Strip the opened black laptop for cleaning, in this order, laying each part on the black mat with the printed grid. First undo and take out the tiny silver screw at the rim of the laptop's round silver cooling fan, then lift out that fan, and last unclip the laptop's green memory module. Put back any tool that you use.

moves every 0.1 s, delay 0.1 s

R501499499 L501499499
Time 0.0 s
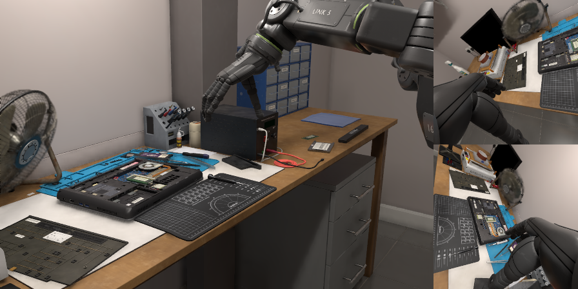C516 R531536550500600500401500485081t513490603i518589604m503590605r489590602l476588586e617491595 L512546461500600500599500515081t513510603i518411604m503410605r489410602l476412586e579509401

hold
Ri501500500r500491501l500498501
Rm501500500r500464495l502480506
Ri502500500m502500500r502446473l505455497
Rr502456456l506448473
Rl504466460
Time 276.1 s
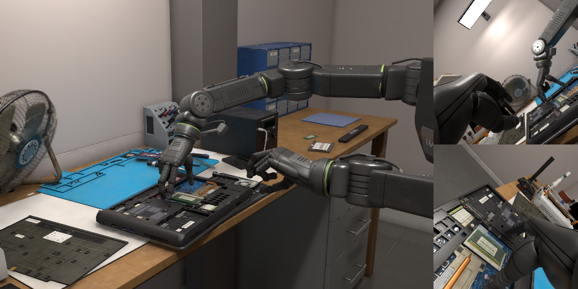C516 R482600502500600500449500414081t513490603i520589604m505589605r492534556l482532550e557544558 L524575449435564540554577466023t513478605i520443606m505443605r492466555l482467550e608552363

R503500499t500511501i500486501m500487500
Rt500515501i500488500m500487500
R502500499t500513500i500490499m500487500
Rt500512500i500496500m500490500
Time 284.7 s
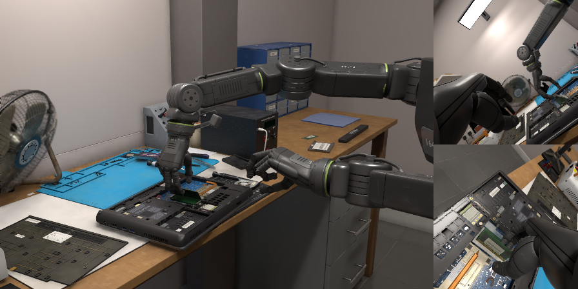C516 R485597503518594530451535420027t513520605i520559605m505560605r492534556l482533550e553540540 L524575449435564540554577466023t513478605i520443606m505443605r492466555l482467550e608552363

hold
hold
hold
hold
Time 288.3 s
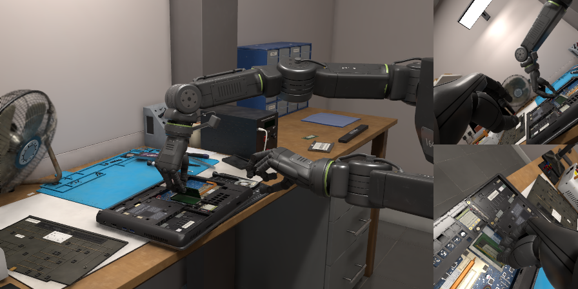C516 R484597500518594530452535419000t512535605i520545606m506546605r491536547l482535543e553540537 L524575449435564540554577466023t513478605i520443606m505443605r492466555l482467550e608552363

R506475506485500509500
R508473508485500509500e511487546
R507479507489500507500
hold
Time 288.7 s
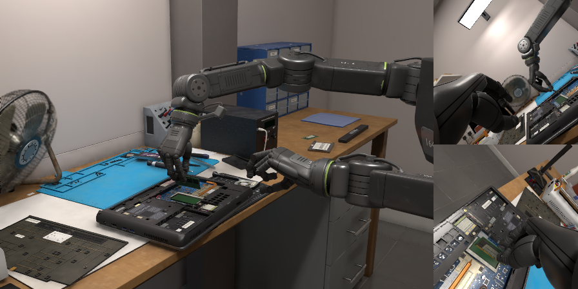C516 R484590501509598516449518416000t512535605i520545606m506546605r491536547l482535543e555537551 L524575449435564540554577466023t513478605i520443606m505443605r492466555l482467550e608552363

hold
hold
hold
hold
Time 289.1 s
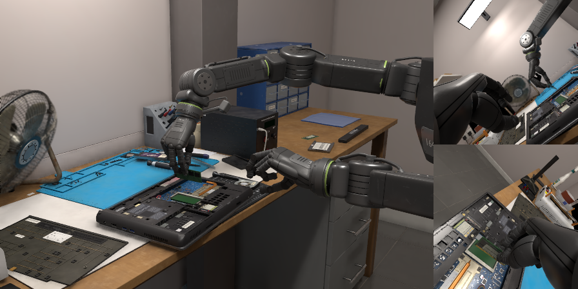C516 R485587501506599511449512415000t512535605i520545606m506546605r491536547l482535543e556535555 L524575449435564540555577466023t513478605i520443606m505443605r492466555l482467550e608552363

R511497516498502500500 L498512511497500496500t500494500i500506500m500505500
R520496532498504501500 L495525522494499491500
R528494545497505502500 L493535531492499488500t500494500i500506500m500505500
R530494549497505502500 L492538535491498486500t500494500i500506500m500505500
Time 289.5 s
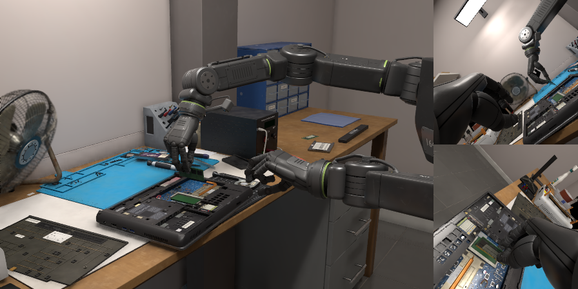C516 R488587505506599509447511416000t512535605i520545606m506546605r491536547l482535543e558534561 L523578452437567539557574465015t513474605i520447606m505446605r492466555l482467550e604551365

R531494548496505502500 L492539534491498486500m500505500e460492534
R531494547497506502500 L492540534491498486500t500494498i500504499m500502499e460491538
R531494548497506502500 L491540534491499486500t500499500i500501500m500502500e462490540
R531494548497506501500 L490538534491499486500
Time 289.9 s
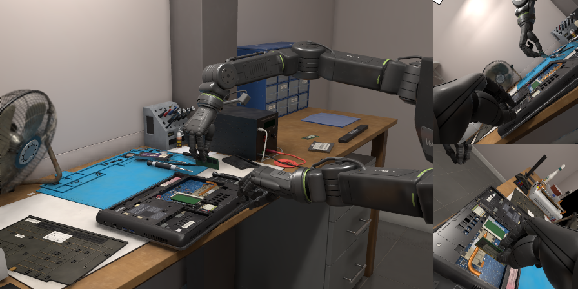C516 R497585521503600505442506419000t512535605i520545606m506546605r491536547l482535543e569533580 L520592463448580531569560460004t513468605i520452606m505452605r492466555l482467550e591549375

R531494549497506501500e542505539 L487531531493499489500
R531494547497505501500e542506535 L484522526495499493500
R527495540497505501500e537506528 L485513520
R521496531e529506520 L487507514
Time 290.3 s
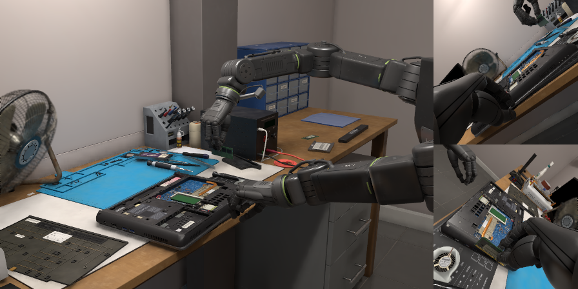C516 R506583537501600501436502423000t512535605i520545606m506546605r491536547l482535543e583535594 L516603473460588523577547456004t513469605i520452606m505452605r492466555l482467550e580548388

R513497518499502500500e517504511 L492503508
Re507500504
R503499502
hold
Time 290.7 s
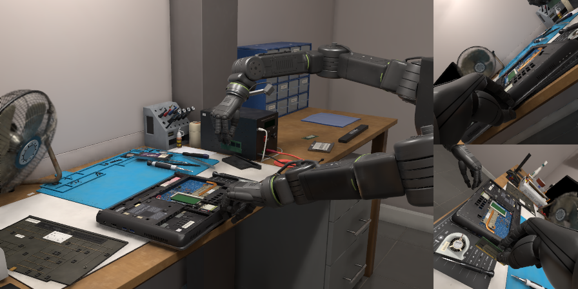C516 R511582545500600499434499425000t512535605i520545606m506546605r491536547l482535543e590536599 L512606477461589522577545456004t513469605i520452606m505452605r492466555l482467550e578549393

hold
hold
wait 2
R500498498 L501499498
hold
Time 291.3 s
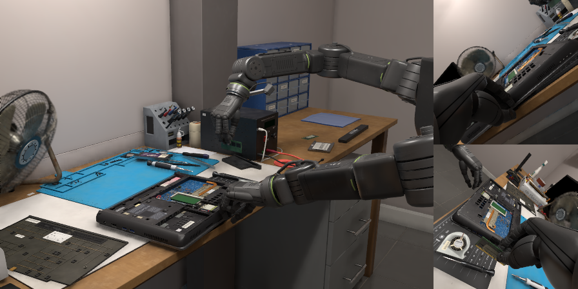C516 R511583546500600499434500425000t512535605i520545606m506546605r491536547l482535543e590536599 L512605477460589522577545456004t513469605i520452606m505452605r492466555l482467550e578549393

hold
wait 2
R501499499t501513495m499493496 L498500501
L494500503
L491500506
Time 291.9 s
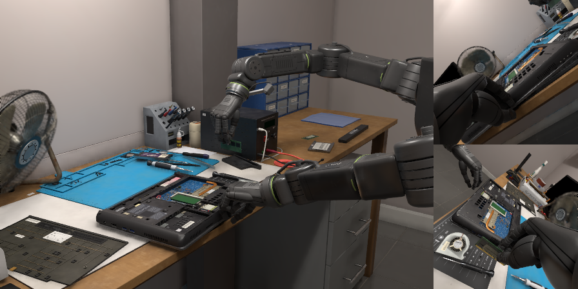C516 R511582545500600499434500425000t512535605i520545606m505546605r491536547l482535543e590536599 L512605477460589522577545456004t513469605i520452606m505453605r492466555l482467550e578549393

L490499507
L488499508
L485500509i500499500
L481501512i501496501m501492504
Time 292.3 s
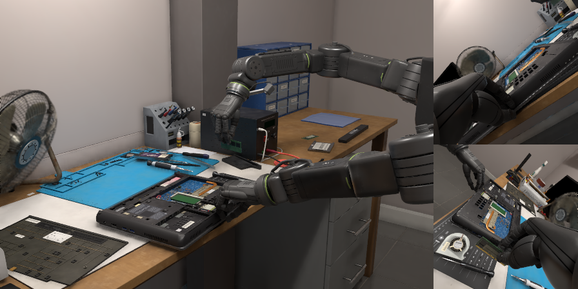C516 R511582545500600500434500425000t512534605i520545606m505546605r491536547l482535543e590536599 L509605479460589523577546456000t513469605i519456605m505459602r492466555l482467550e576549396

L479501514i502494502m501489505
R500500500 L479501514i502492502m502487505
L479501514t500500499i502491502m502485505
L479501514i502491502m502485505
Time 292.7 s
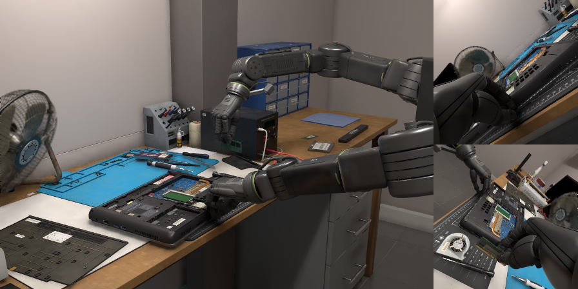C516 R511582545500600500434500425000t512534605i520545606m505546605r491536547l482535543e590536599 L503605482460589523577546456000t513469605i519457604m505460602r492466555l482467550e574549402

L480500513m501485505
L483500511i501493502m501486505
L487500509m501486505
R500500500 L491501507i501494502
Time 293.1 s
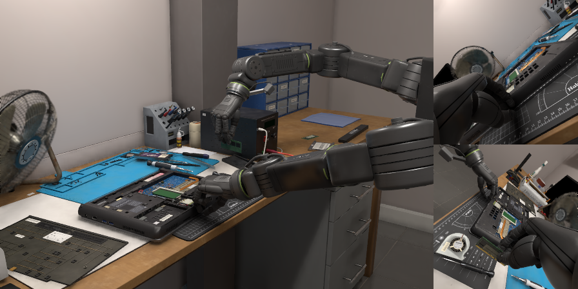C516 R511582545500600500434500425000t512534605i520545606m505546605r491536547l482535543e590536599 L497605486460589523577546456003t513469604i520453605m505454604r492466555l482467550e572549408

L495501504
Lm500489504
hold
Li501495501
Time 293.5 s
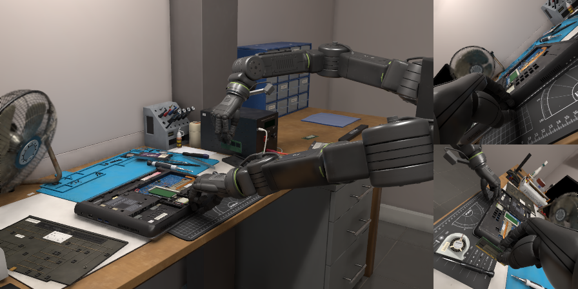C516 R511582545500600500434500425000t512534605i520545606m505546605r491536547l482535543e590536599 L495605487460589523577546456004t513469604i520452605m505453605r492466555l482467550e571549410

hold
L500502499i501495502m501489505
L501502496e500498499
L500502491i501496502
L494502485
L490501485i500499500m500492502
